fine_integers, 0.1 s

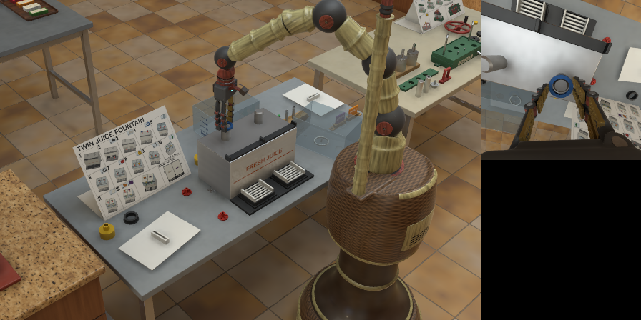R 543 309 266, 0 0 -100, -33 95 0, 54. Base. Camera -990 1608 1616, 59 -53 -61, -66 -75 1
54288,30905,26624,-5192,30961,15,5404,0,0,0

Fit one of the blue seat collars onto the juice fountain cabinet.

54268,30862,26236,-9716,29867,9,4523,-6,-2,0
